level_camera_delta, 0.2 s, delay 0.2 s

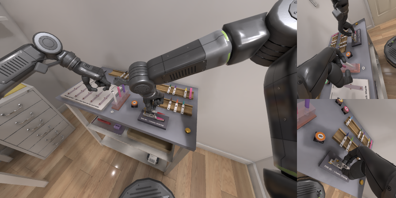R 21 370 297, 7 97 -23, 37 19 91, 11, tips 14 34 124, 24 61 125, 7 60 125, -10 40 63, -21 40 56. L -217 308 355, 6 100 0, -100 6 -8, 13, tips 17 -27 106, 18 -67 107, 7 -43 74, -9 -40 66, -21 -39 59. Base. Head -8 38. Camera 448, 1 71 71, 100 -2 0

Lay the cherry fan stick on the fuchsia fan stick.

R502507500511495510497t501502500i500500499m500499499r500500500l500500500 L500500500500500500501t500500500i499500500m500500500r500500500l500500500 E500500
